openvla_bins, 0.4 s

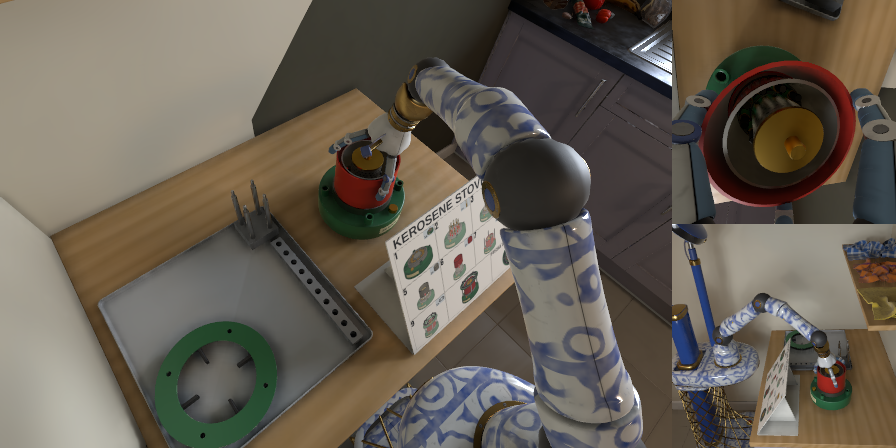R 73 -137 838, -35 42 84, -29 -90 33, 142, tips 0 -84 144, 74 42 145, -67 39 147. Base. Camera 1636, 5 -54 -84

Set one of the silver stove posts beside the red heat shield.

130 112 104 128 128 128 255 128 118 122 136 133 122 115 135 121 128 128 128
